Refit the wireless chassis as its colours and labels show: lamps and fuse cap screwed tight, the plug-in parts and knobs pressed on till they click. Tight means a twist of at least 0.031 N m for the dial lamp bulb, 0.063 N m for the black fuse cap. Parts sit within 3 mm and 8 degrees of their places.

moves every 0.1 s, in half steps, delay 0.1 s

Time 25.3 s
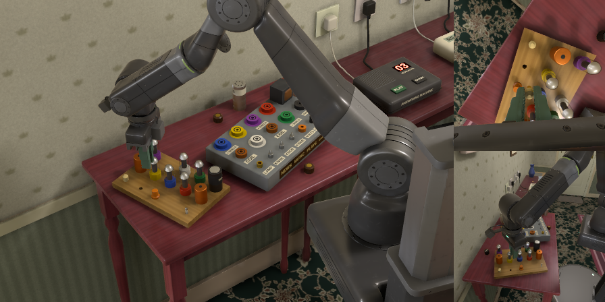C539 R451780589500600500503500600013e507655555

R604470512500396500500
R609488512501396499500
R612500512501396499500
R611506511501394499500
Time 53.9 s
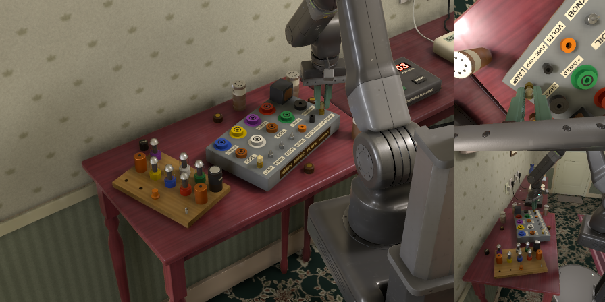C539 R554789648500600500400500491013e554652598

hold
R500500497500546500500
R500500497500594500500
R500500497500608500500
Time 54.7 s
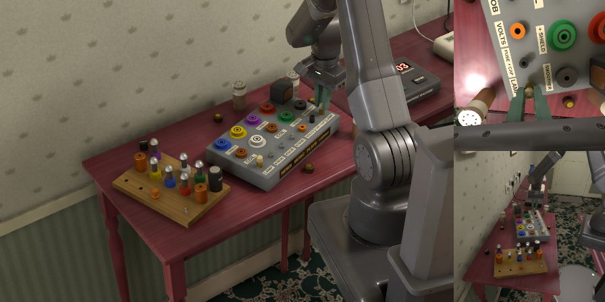C539 R555789648500600501445499583013e554652598

R498500496499610501500
R498500496499608501500
R498500496499608501500
R498500496499610501500
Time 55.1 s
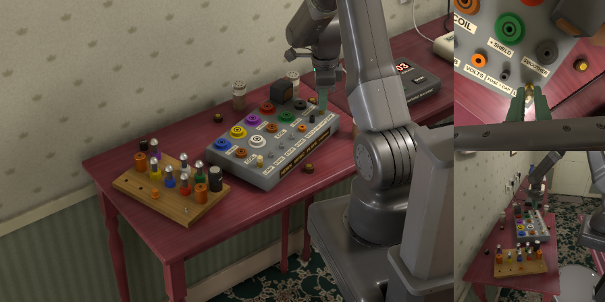C539 R555789648500600501525499597013e554652598

R498498496499610501500
R497498494499610501500
R497498494499610501500
R497498494500608503500
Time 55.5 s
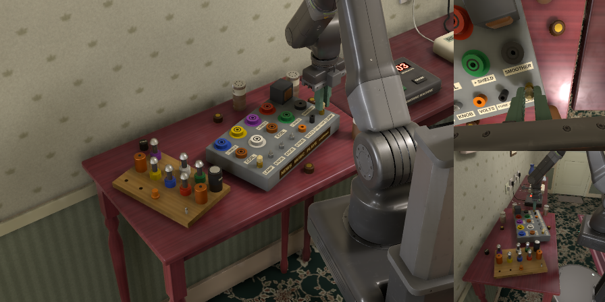C539 R555789648501600501589499546013e553652598

R497498494500608503500
R496498496500610503500
R496498496499610501500
R496498496500610503500
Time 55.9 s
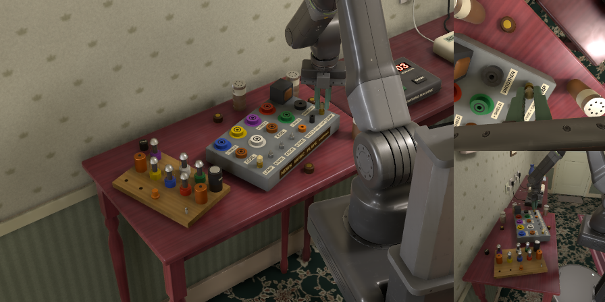C539 R555789648501600501594499466013e553652598

R497498497500610503500
R497498497500610503500
R497498497500610503500
R497498497500608503500
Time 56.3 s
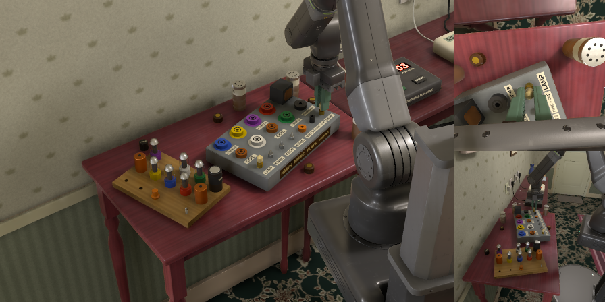C539 R554789648501600500537500407013e553652598

R497498497501608501500
R497498497501610501500
R497498497501610501500
R497498497500610503500
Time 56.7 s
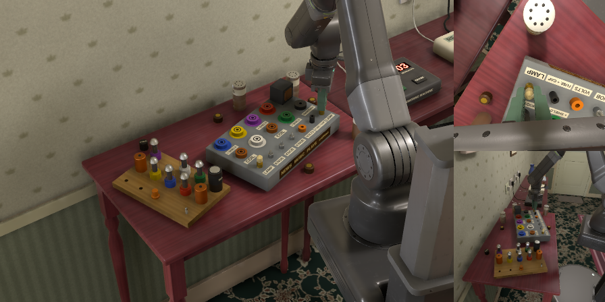C539 R554789648501600500456500410013e553652598

R499498499501602501511
R499498499500566500500
R497498497500528500500
hold
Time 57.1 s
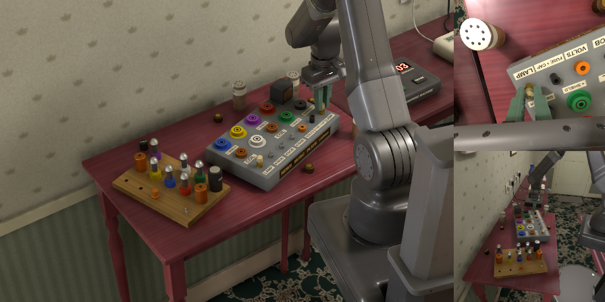C539 R554789648500600500413500451013e554652598

hold
hold
hold
hold
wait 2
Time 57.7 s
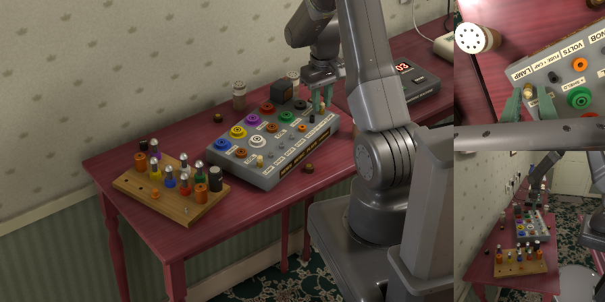C539 R554789648500600500412500452024e553652598

R501498499
R503498500
hold
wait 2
R500500497500454500500
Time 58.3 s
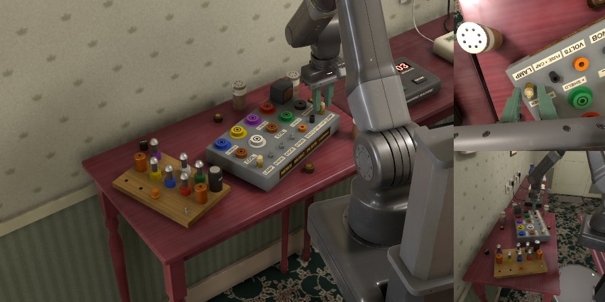C539 R554789648500600500412500452024e554652598

R500500497500406500500
R501498499500392500500
R501498499500392500500
R501498499500390500500
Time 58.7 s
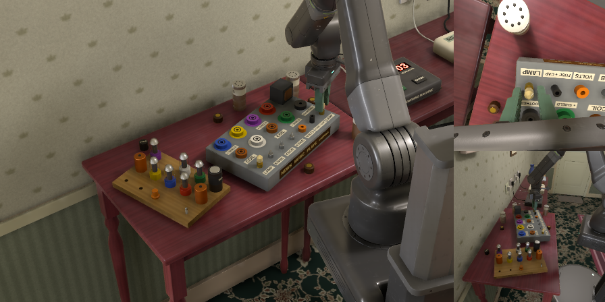C539 R554789648500600500469500405024e554652598

R500498497500390500500
R500498497500390500500
R501500499500390500500
R501500499500390500500
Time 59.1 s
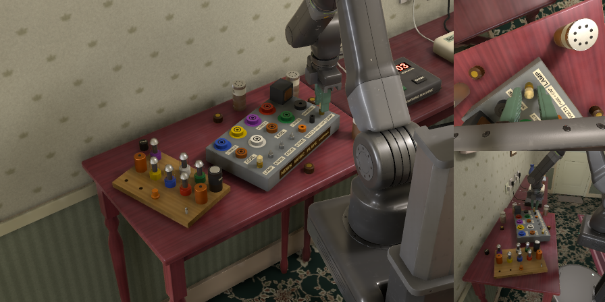C539 R555789648500600500551500414024e554652598

R501500499500390500500
R500498497500390500500
R500498497500392500500
R499498499500392500500
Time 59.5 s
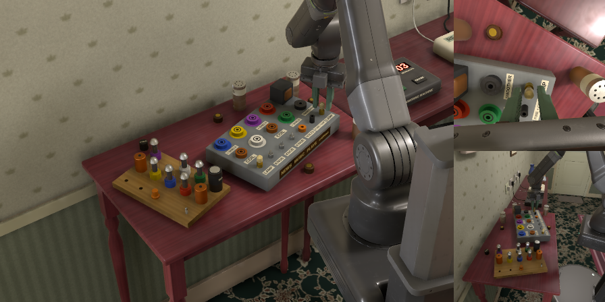C539 R555789648500600500598500480024e554652598

R500500500500390500500
R501500499500390500500
R501498499500390500500
R500498497501390499500
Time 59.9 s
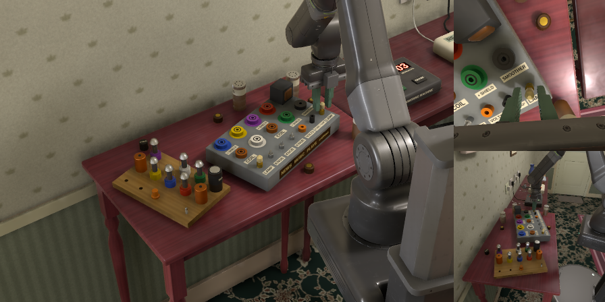C539 R555789648500600500580500560024e554652598

R500498497501390499500
R501498499500390500500
R501498499500392500500
R501500499500392500500
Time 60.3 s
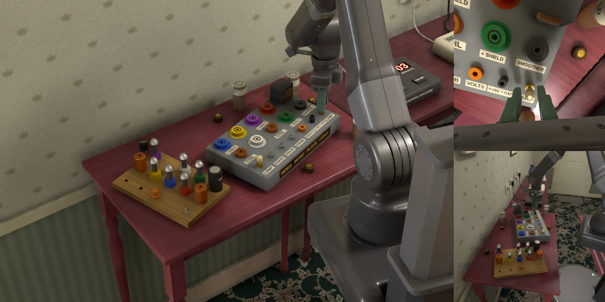C539 R555789648500600500510500600024e554652598

R499500499500390500500
R500498500500390500500
R501498499500398500485
R501498499500436500500
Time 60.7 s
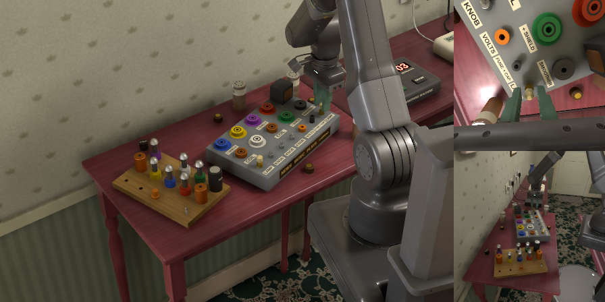C539 R555789648500600500434500575024e554652598

R500500497
hold
hold
hold
R500498497500500500495
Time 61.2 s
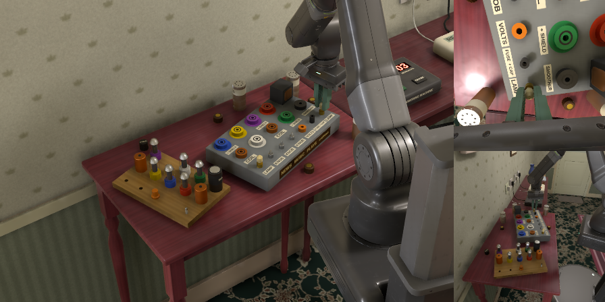C539 R555789648500600500427500569013e554652598

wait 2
R500500497500546500500
R500500497500592500500
R500500497500608500500
R500500497500608500500
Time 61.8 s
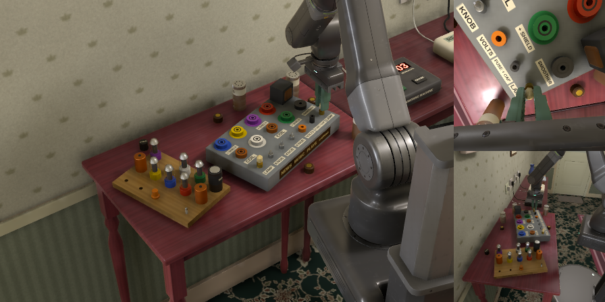C539 R555789648500600500474500597013e554652598

R500500497499608501500
R500498497499610501500
R500498497500610500500
R500498497500608500500
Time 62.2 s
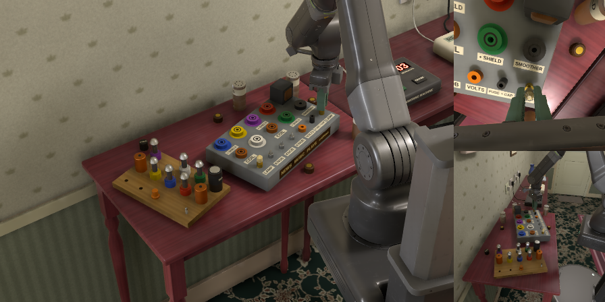C539 R555789648500600500554499584013e554652598

R500498497499608501500
R500498497499610501500
R500498497500610500500
R500498497500608500500
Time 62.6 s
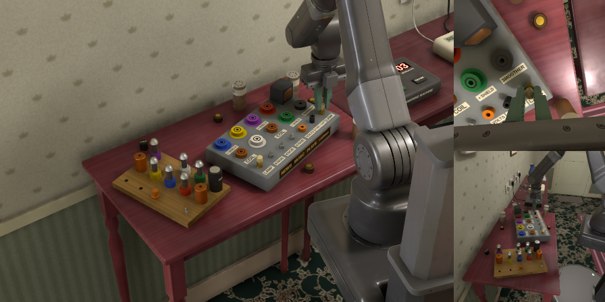C539 R555789648501600500599499516013e554652598

R500498497500608503500
R500498497500610503500
R500498497500610500500
R500498497500608500500
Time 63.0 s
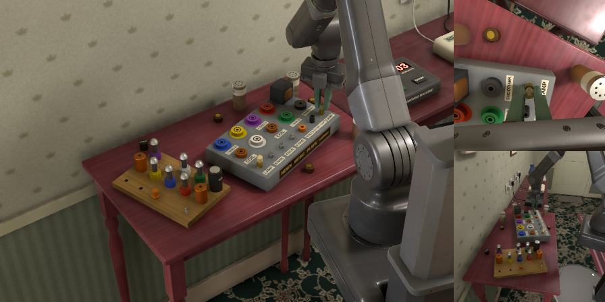C539 R555789648500600500578500438013e554652598

R500498497499608501500
R500498497500610503500
R500498497500610500500
R500498497500608500500
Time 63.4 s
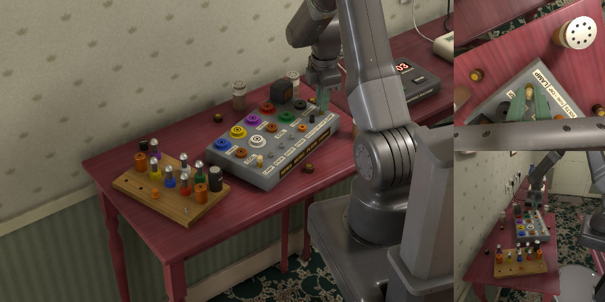C539 R555790648500600500507500400013e554652598

R500498497500608500500
R500498497500608500500
R500498497500610500500
R500498497501602501511
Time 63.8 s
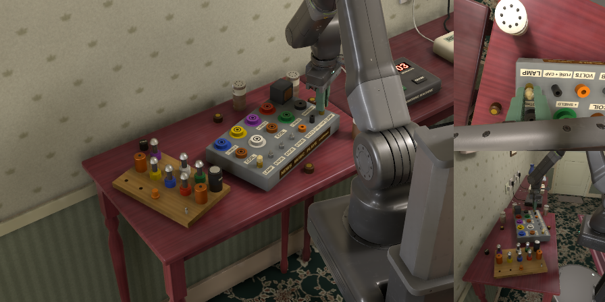C539 R555790648500600500431500428013e554652598

R500498497501566501500
R500498497500526500500
R499498499500506500500
hold
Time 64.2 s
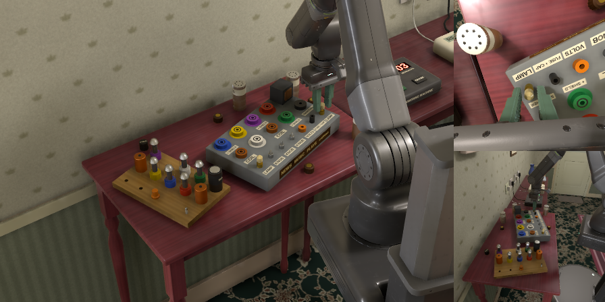C539 R554789648500600500412500452024e554652598

R500498500500500500500
R501498499
hold
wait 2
R501500499500454500500
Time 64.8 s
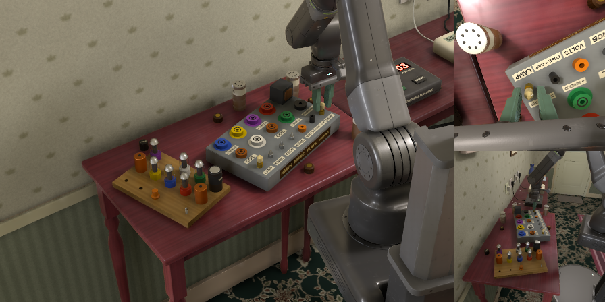C539 R554789648500600500412500452024e554652598

R501500499500408500500
R500500497500394500500
R499498499500394500500
R500498500500392500500
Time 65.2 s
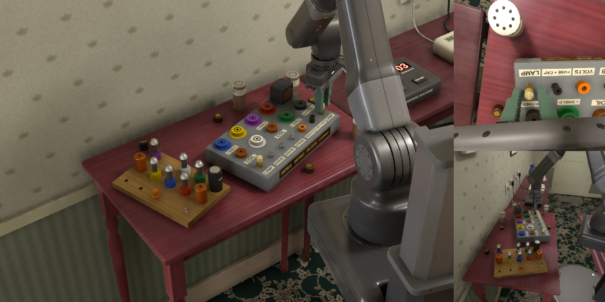C539 R554790648500600500459500409024e554652598

R501498499500392500500
R500500497500392500500
R500500497500392500500
R501500499500392500500
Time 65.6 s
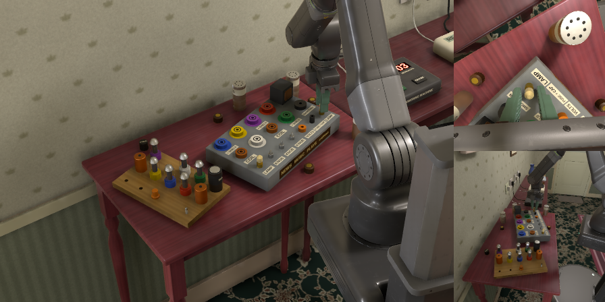C539 R554790648500600500539500408024e554653598

R501498499500394500500
R501498499500394500500
R500498497500392500500
R500498497500392500500
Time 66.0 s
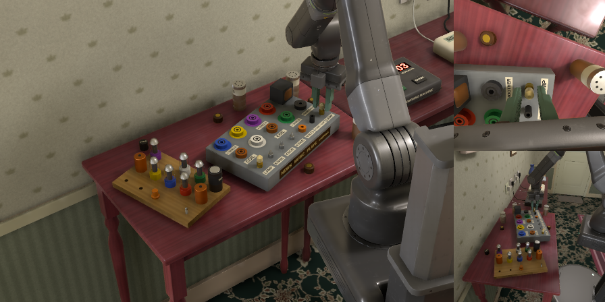C539 R555790648500600500594500466024e554653598

R501498499501392501500
R500500500501392501500
R500500500501392499500
R500498497501392499500
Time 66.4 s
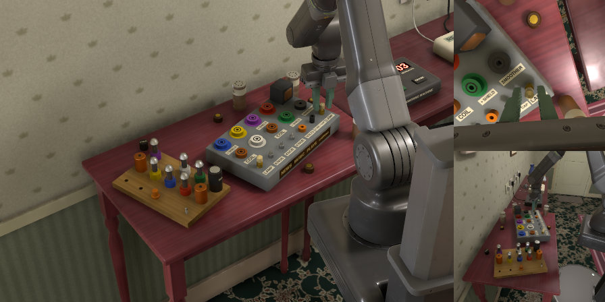C539 R554790648499600500589500546024e554653598

R500498497500394500500
R501498499500394500500
R501500499500392500500
R501500499501392499500
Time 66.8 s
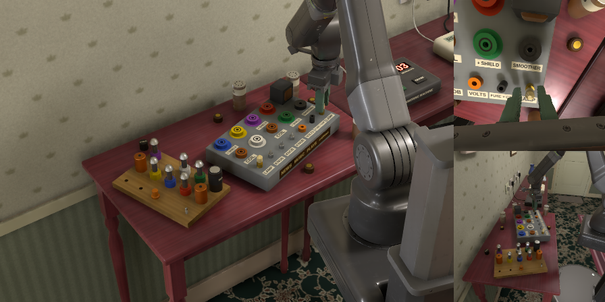C539 R555790648500600500527500596024e554653598

R500498500501392499500
R499498499500392500500
R500498497500400500485
R501498499500438500500
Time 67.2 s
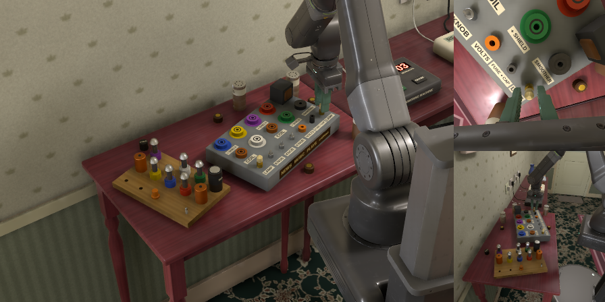C539 R554790648500600500448500585024e554653598

hold
R501500499
hold
hold
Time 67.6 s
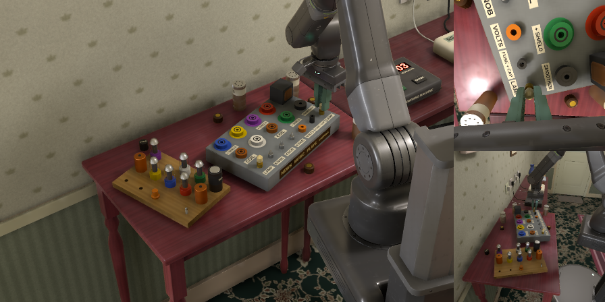C539 R554789648500600500433500575013e554652598

R500500497500500500494
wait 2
R500500497500546500500
R500500497500592500500
R500500497500608500500
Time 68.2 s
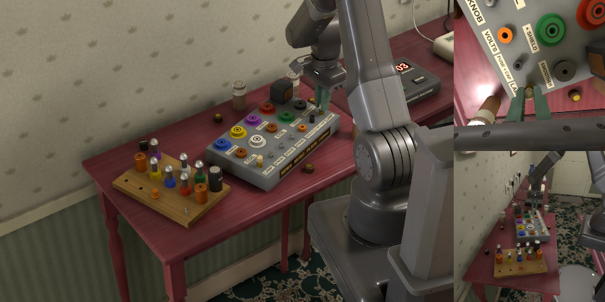C539 R554789648500600500463500593013e554652598

R500500497499608501500
R500500497499608501500
R500500497499610501500
R500500497500610500500
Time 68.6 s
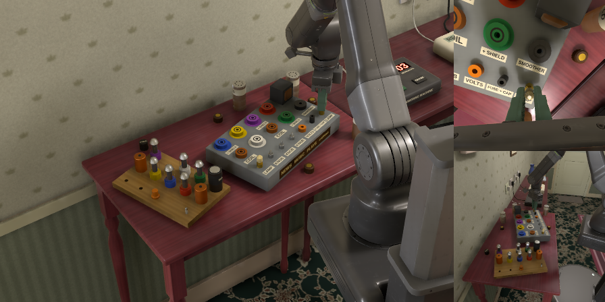C539 R555790648500600500543500590013e554652598

R500500497500608500500
R500500497499608501500
R500500497499610501500
R500500497499610501500
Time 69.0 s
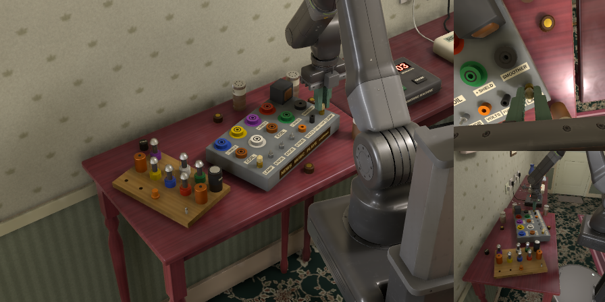C539 R555790648500600500596500528013e554653598

R500500497500608500500
R500500497501608501500
R500500497500608503500
R500500497499608501500
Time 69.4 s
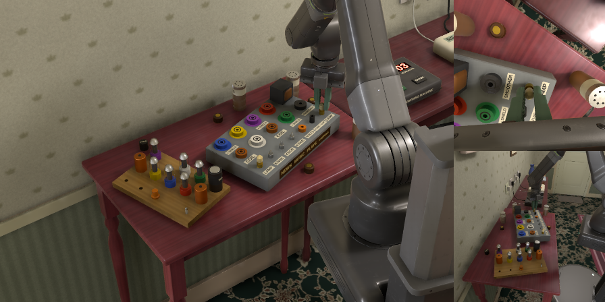C539 R555790648500600500586500449013e554653598

R500500497500610500500
R500500497501610501500
R500500497501608501500
R499500499499608501500
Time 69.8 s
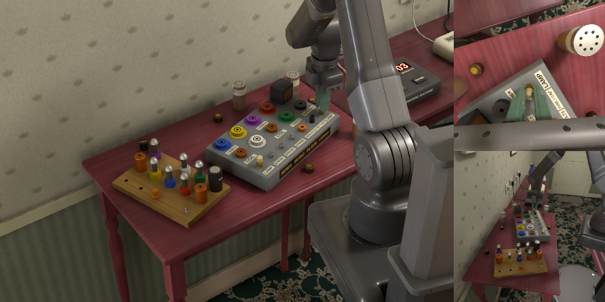C539 R555790648500600500520500402013e554653598

R499500499500610500500
R500500497501610501500
R500500497501604501500
R500498497500586500500
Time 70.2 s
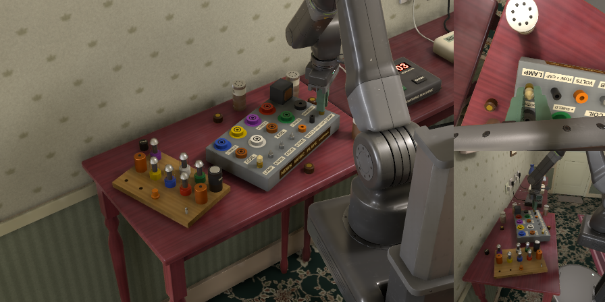C539 R555790648500600500442500418013e554653598

R500498497500566500500
R500498497500546500500
R500498497499530501500
R500498497499516501500
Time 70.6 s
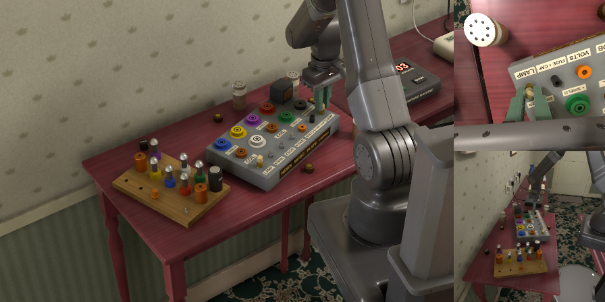C539 R554790648500600500417500444013e554653598

R500498497500506500500
hold
hold
R501498496500504500511
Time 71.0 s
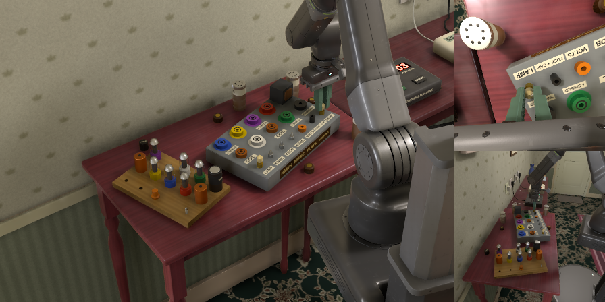C539 R554790648500600500416500446013e554653598

R501498496500506500500
hold
hold
hold
